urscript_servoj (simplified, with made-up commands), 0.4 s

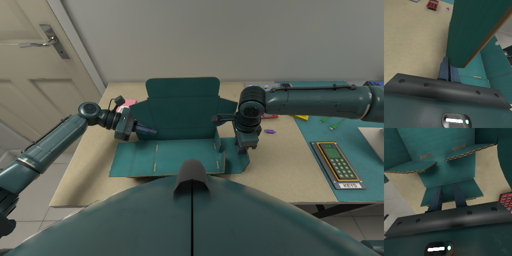R joints 80 41 -103 111 75 -79 -20, 396 -163 57, 0 -8 -100, 100 6 0, 26. L joints 28 41 -36 82 111 -70 -82, 460 143 61, 0 -90 -44, -100 -1 2, 2. Torso joints 415. Base. Head 0 52. Camera 103 0 536, 62 0 -79, 0 -100 0
right: servoj([1.4032, 0.7153, -1.7896, 1.9434, 1.3027, -1.3871, -0.3489])
right: rq_move(194)
left: servoj([0.4820, 0.7138, -0.6351, 1.4388, 1.9405, -1.2164, -1.4373])
left: rq_move(250)
set_torso([0.415])
set_base([0.000, 0.000, 0.0000])
set_head([0.0007, 0.9083])

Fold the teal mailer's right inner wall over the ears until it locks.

right: servoj([1.3567, 0.8223, -1.8329, 1.9012, 1.2368, -1.3285, -0.4621])
right: rq_move(103)
left: servoj([0.4892, 0.7143, -0.6529, 1.4359, 1.9115, -1.2156, -1.4276])
left: rq_move(254)
set_base([0.000, 0.000, -0.0001])
set_head([0.0019, 0.9076])
